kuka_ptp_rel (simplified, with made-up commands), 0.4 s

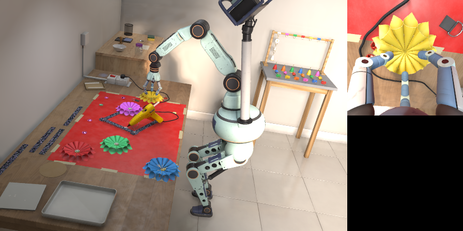R joints 13 28 99 3 42 7, 475 -115 793, 1 -1 -100, 93 -37 1, 60, tips 0 -37 147, 35 20 147, -32 18 147. Torso joints 158. Base. Camera 225 2013 1722, 3 -89 -45, -99 -10 13

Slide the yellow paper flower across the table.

PTP_REL {A1 0.00, A2 1.48, A3 -1.86, A4 -0.02, A5 0.34, A6 0.03}
GRIP(58.3)
SET_thumb({thumb_x 0.0, thumb_y -1.7, thumb_z -0.1})
SET_index({index_x -3.4, index_y -1.7, index_z 0.1})
SET_middle({middle_x -1.9, middle_y 2.0, middle_z 0.5})
